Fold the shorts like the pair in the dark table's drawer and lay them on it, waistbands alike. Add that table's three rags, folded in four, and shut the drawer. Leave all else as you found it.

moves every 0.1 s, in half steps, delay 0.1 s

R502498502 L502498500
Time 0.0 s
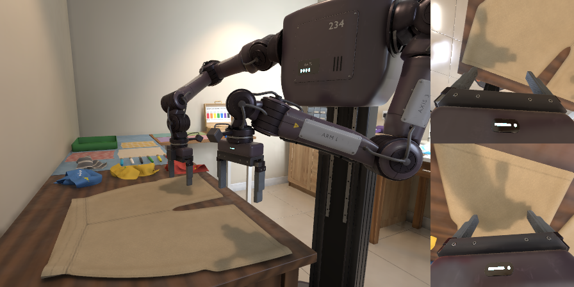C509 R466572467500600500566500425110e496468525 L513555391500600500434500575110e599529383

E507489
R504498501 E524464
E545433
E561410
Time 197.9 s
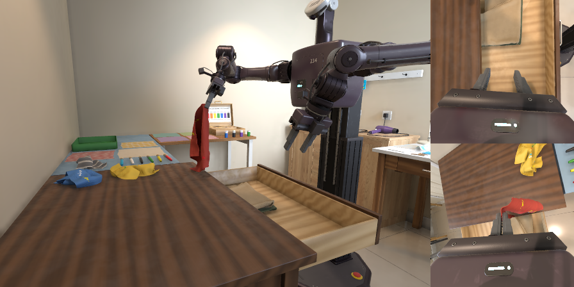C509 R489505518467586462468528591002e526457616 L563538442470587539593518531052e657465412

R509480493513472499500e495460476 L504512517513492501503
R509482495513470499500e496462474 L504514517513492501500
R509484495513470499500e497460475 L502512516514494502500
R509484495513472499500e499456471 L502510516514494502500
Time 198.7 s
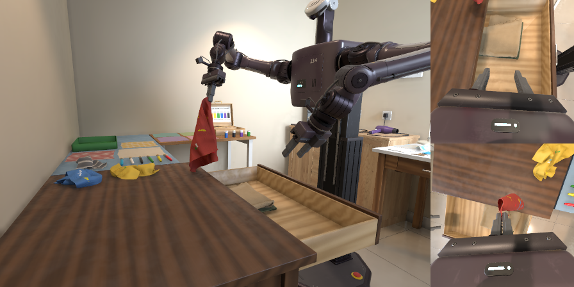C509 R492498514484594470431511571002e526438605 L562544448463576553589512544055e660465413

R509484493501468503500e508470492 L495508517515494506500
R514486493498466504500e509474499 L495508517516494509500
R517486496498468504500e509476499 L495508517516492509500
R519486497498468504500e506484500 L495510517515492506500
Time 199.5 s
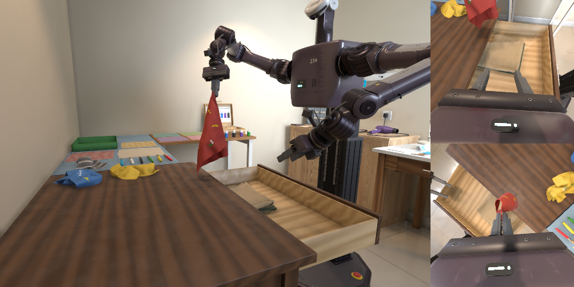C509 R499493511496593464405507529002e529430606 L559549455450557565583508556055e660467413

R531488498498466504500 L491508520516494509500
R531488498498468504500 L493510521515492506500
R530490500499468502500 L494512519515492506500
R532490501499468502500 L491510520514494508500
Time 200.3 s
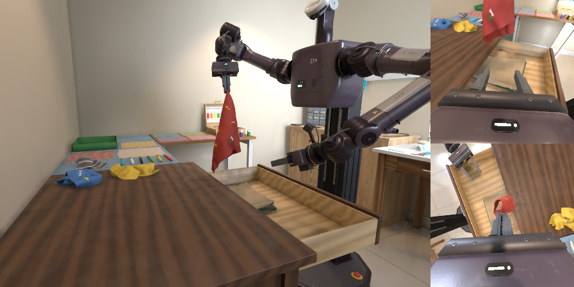C509 R513489509510592463402502479002e530428607 L555554463438534571576503565055e657476414

R530494502499472502500 L492508518512494507500
R523494501499478502500 L495506517508496506500
R519496501499484502500 L497506512506496502500
L497502507504498502500
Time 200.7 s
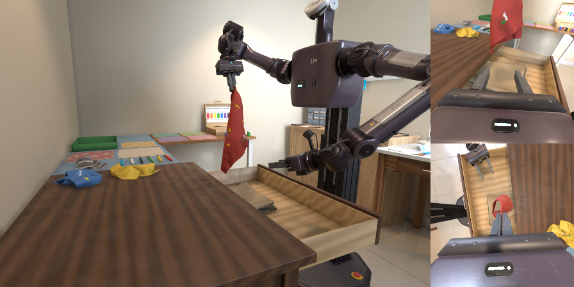C509 R518488509514593465407500463002e531427606 L553556466435527571574500568055e655480414

hold
hold
hold
hold
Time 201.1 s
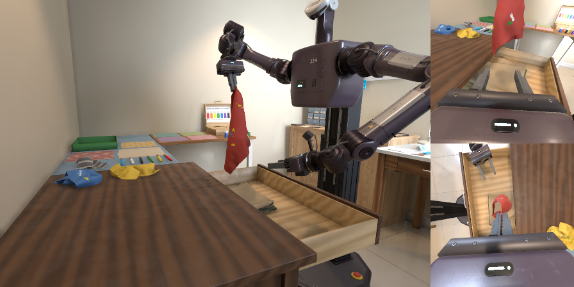C509 R519488509515593465407500462002e531427606 L553556466435526571574500568055e655481415

hold
hold
hold
R503498503500498500500
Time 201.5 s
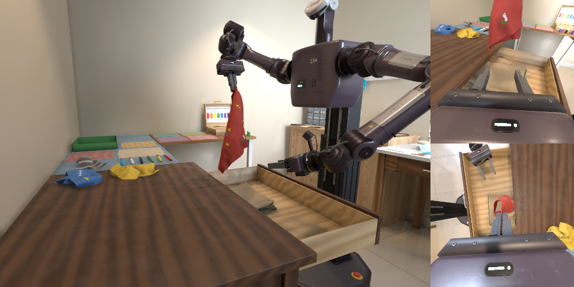C509 R519488509514593465407500462002e531427606 L553556466435526571574500568055e655481415

hold
hold
hold
hold
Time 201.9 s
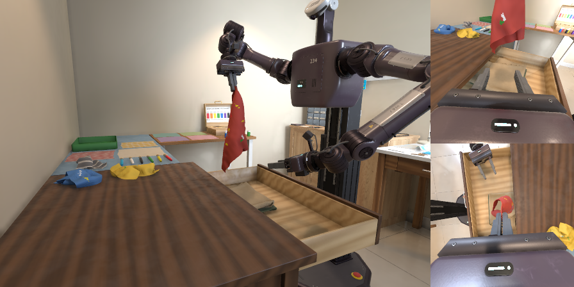C509 R519488509515593465408500461002e531427606 L553556466435526571574500568055e655481415

hold
hold
hold
hold
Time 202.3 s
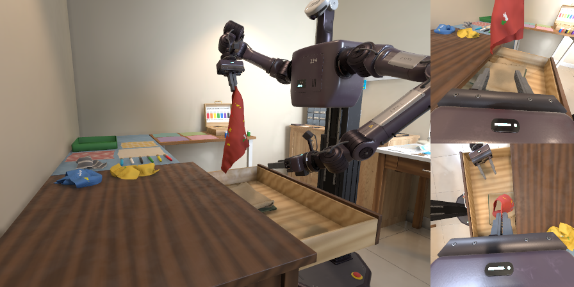C509 R519488509515593465408500461002e531427606 L553556466435526571574500568055e655481415

hold
hold
hold
hold
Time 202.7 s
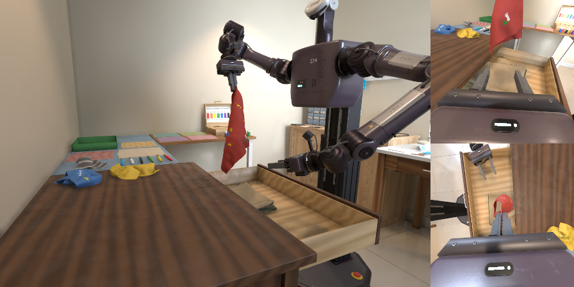C509 R519488509515593465408500461002e531427606 L553556466435526571574500568055e655481415

hold
hold
hold
hold
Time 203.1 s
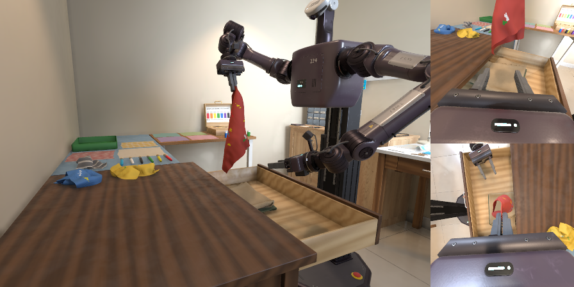C509 R519488509515593465408500461002e531427606 L553556466435526571574500568055e655481415

hold
hold
hold
hold
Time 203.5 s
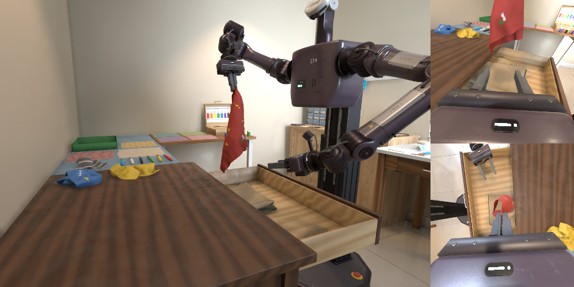C509 R519488509515593465408500461002e531427606 L553556466435526571574500568055e655481415

hold
hold
hold
hold
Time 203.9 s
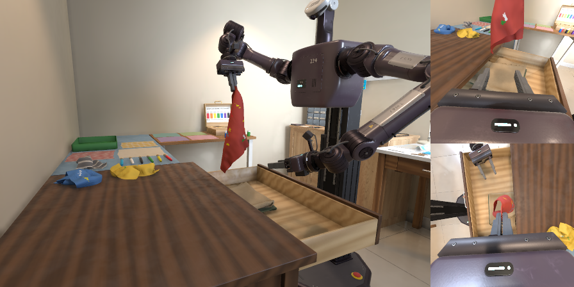C509 R519488509515593465408500461002e531427606 L553556466435526571574500568055e655481415

hold
hold
hold
hold
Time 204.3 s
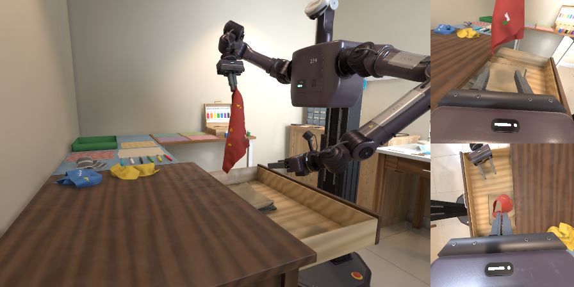C509 R519488509515593465408500461002e531427606 L553556466435526571574500568055e655481415

hold
hold
hold
hold
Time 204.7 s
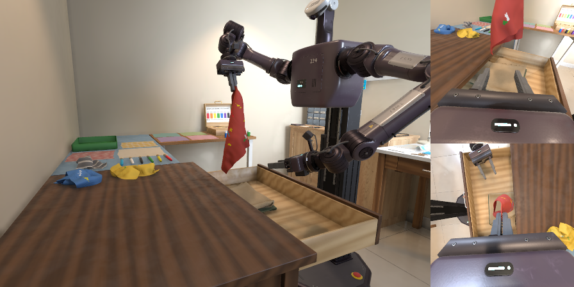C509 R519488509515593465408500461002e531427606 L553556466435526571574500568055e655481415

hold
hold
hold
hold
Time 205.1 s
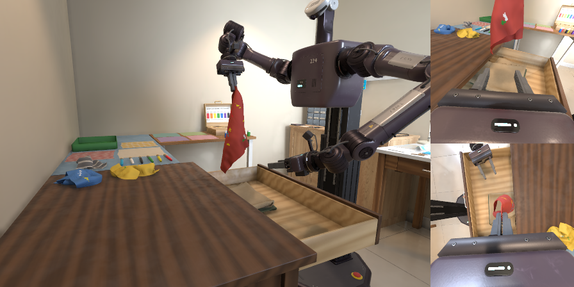C509 R519488509515593465408500461002e531427606 L553556466435526571574500568055e655481415

hold
hold
hold
hold
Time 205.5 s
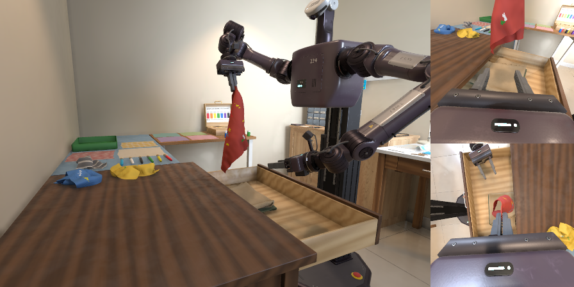C509 R519488509515593465408500461002e531427606 L553556466435526571574500568055e655481415

hold
R501500503501506498500
R501500503503512497500
R501498503506516496500
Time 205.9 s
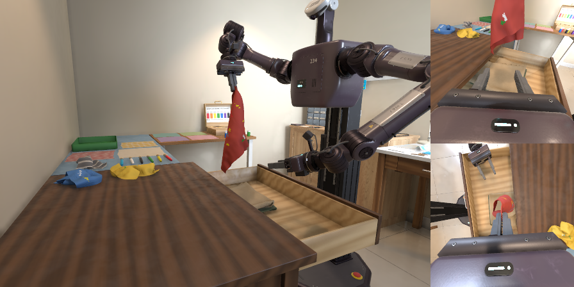C509 R519488509514593466406502466002e531427606 L553556466435526571574500568055e655481415

R501496503506522496500e502492490
R501496503507526494500
R503498503508526492500
R501498503508526492500e504488486
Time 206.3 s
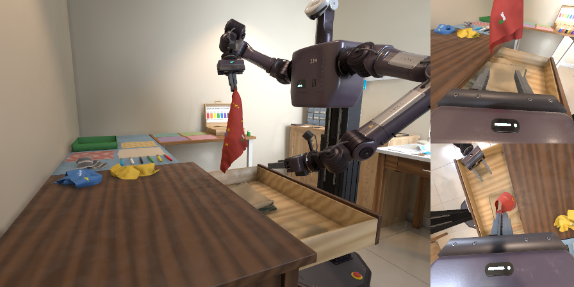C509 R519488509513594469401509487002e531426604 L553556466435526571574500568055e655481415

R500498504508528492500e508480486 L501498503
R500496504508528492500
R503498503509528493500
R501498503509528493500e503488482
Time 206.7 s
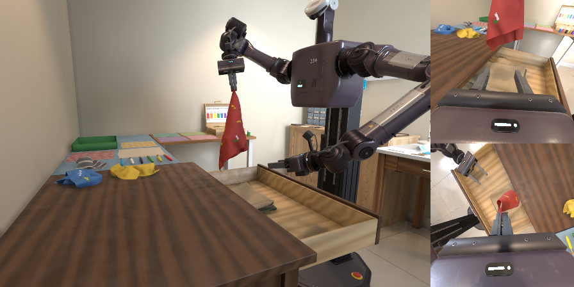C509 R519487509512596473401515509002e532423601 L553556466435526571574500568055e655481415

R501498503508528492500e508482486
R501496503508528492500
R503498503508528492500e507486483
R501498503509528495500
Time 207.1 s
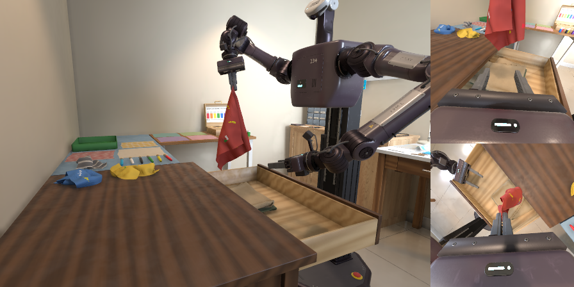C509 R519487509512596476406519528002e534419599 L553556466435526571574500568055e655481415

R500498504509528495500e505488483
R503498503508528492500
R503498503508528492500e505490483
R501498503508528492500e508486482
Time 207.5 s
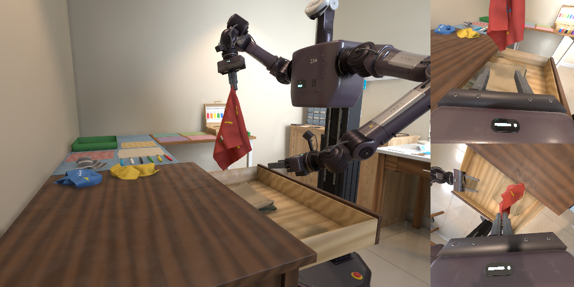C509 R519487509512597480416521549002e535417596 L553556466435526571574500568055e655481415

R501496503508528492500
R503498503508526492500
R503500503508526492500e506492481
R501498503508528492500
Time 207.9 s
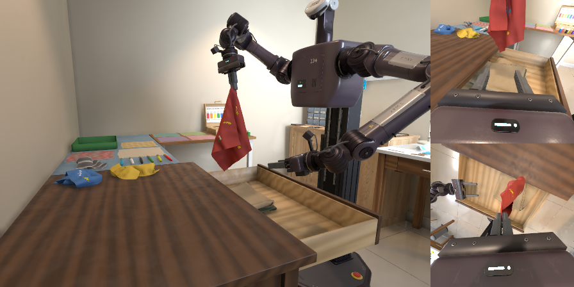C509 R519487509514598483431522569002e536415593 L553556466435526571574500568055e655481415

R503496503508528492500e503492482
R503498503508528490500
R503498503506526490500e503496484
R504500502505526487500e506494485
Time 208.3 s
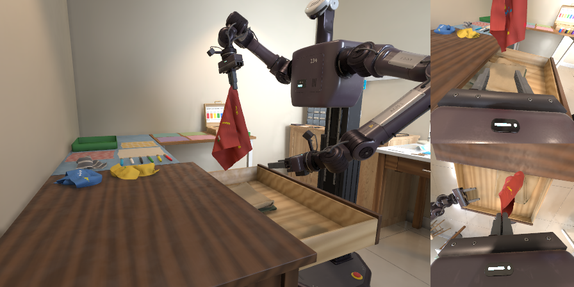C509 R519486509518597486447522582002e537414590 L553556466435526571574500568055e655481415

R501498503507528488500
R502496501506528490500
R504498502506526490500e498502488
R503498503506526490500e503496488
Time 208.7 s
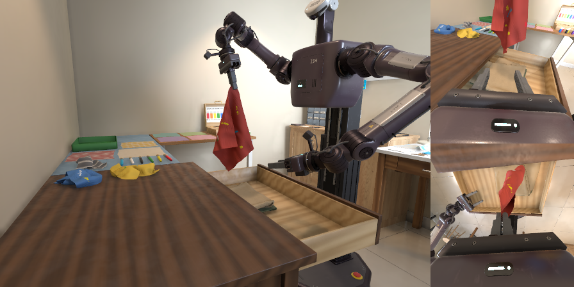C509 R519486509524596486467521592002e537414588 L553556466435526571574500568055e655481415

R504498502506526490500
R504498502505526489500
R502498501505528489500
R501498503507528488500e500502489
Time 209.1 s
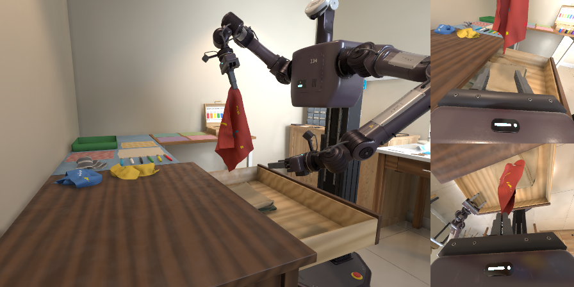C509 R519486508529595485489519598002e536415588 L553556466435526571574500568055e655481415

R502498501507526488500
R502496501506526490500e499500493
R504498502506526490500
R504498502506528490500
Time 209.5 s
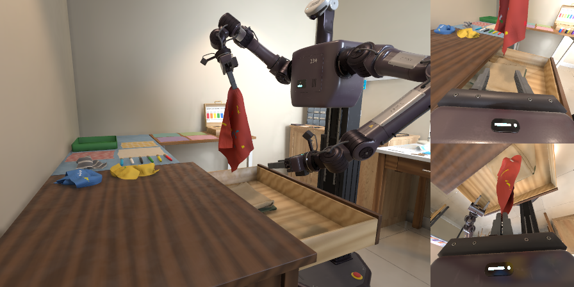C509 R520486508534593484510513599002e536415587 L553556466435526571574500568055e655480415

R502498501506528490500e495508496
R502498501506526490500
R502498501506526490500e497506497
R502498501505526489500
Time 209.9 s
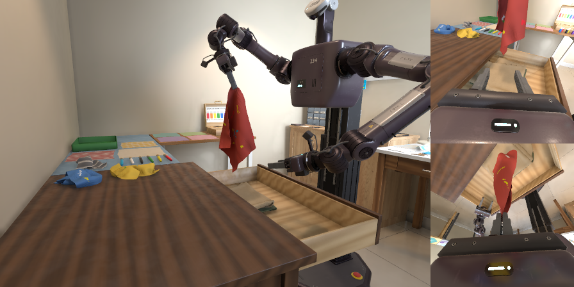C509 R520486507538591481534505594002e535417587 L553556466435526571574500568055e655481415

R502498501505524489500
R502498501504518491500
R502498501504512495500
R501498503503506499500
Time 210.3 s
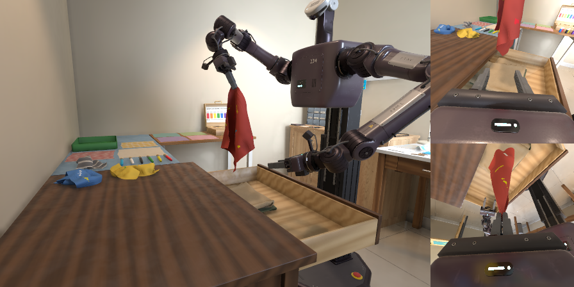C509 R520485507541589479546500589002e533419588 L553556466435526571574500568055e655481415

R503500503500502500500
hold
hold
hold
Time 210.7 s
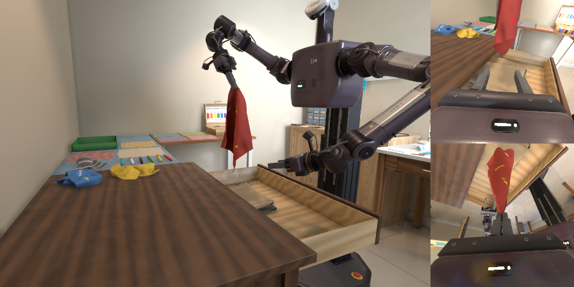C509 R520485507541589479546500589002e533419588 L553556466435526571574500568055e655481415

R501498503
hold
hold
hold
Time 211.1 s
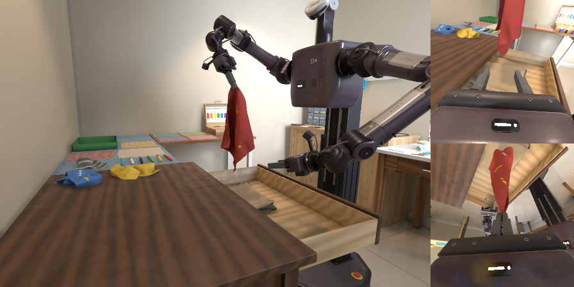C509 R520485507541589479546500589002e533419588 L553556466435526571574500568055e655481415

hold
hold
hold
hold
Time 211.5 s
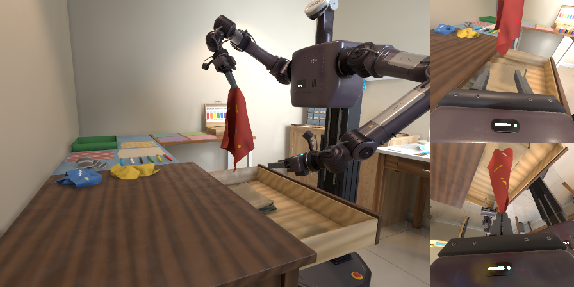C509 R520485507541589479546500589002e533419588 L553556466435526571574500568055e655481415

hold
hold
hold
hold
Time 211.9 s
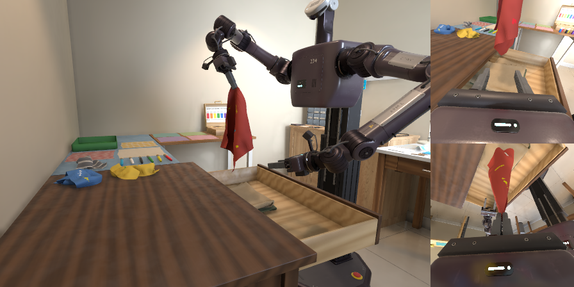C509 R520485507540589479546500589002e533419588 L553556466435526571574500568055e655481415

hold
hold
hold
hold
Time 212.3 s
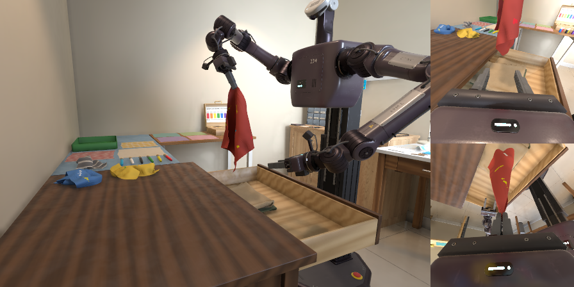C509 R520485507541589479546500589002e533419588 L553556466435526571574500568055e655481415

hold
hold
hold
hold
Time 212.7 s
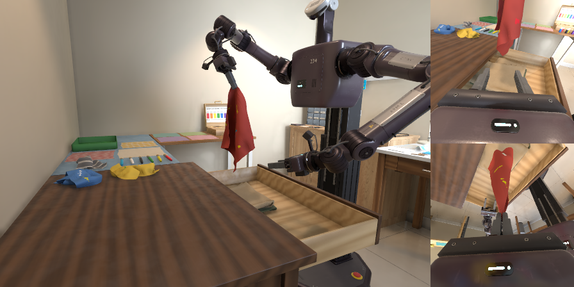C509 R520485507541589479546500589002e533419588 L553556466435526571574500568055e655481415

hold
hold
hold
hold
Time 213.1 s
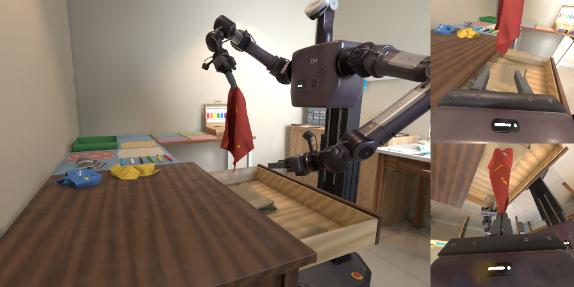C509 R520485507541589479546500589002e533419588 L553556466435526571574500568055e655481415

hold
hold
hold
hold
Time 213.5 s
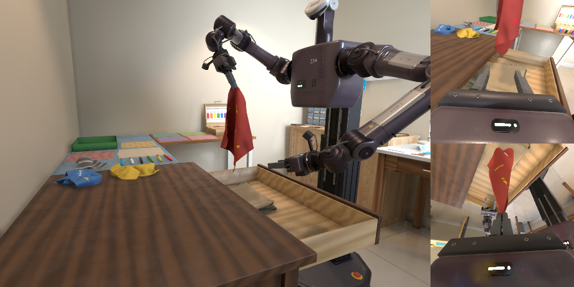C509 R520485507541589479546500589002e533419588 L553556466435526571574500568055e655481415

hold
hold
hold
hold
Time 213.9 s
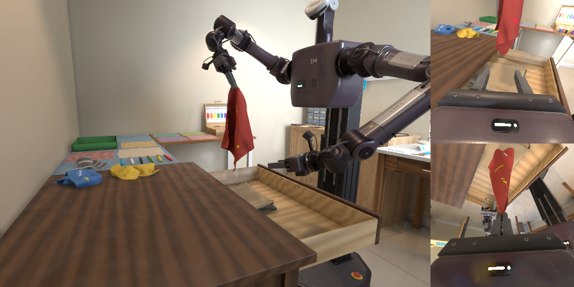C509 R520485507541589479546500589002e533419588 L553556466435526571574500568055e655481415

hold
hold
R503498503500496500500 L500496504500498500500
R503498503500490500500 L500494506502496501500
R503498503500484500500 L496494509501496503500
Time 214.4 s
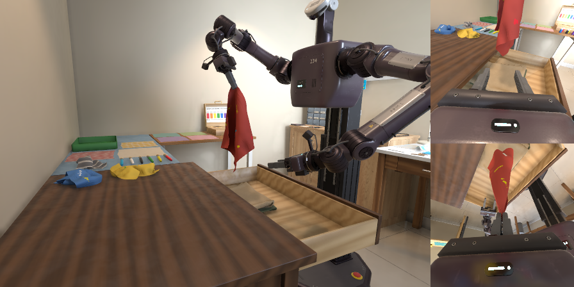C509 R520485507542589481541500591002e534418587 L553555467433525570572500569055e656481415

R503500503500480500500 L494494510501496503497
R504500502500476500500 L495492513503494503500
R503500503500474500500 L494492515503494503496
R503498503500474500500 L494492515503494503500
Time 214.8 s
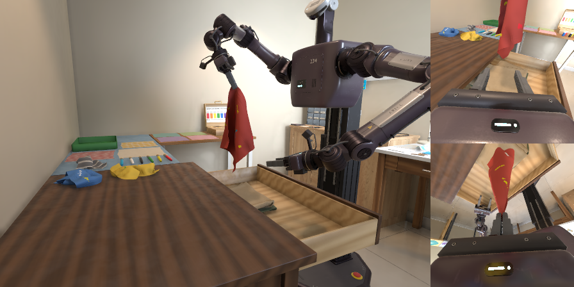C509 R520485507545589489523500597002e537414579 L551554469430522568569500572054e656482415

R503498503500474500500 L494490515503494503500
R503498503499474502500 L494490515503494503500
R503500503500474500500 L494490515503492503500
R502500505500474500500 L494490515503492503500e496504500
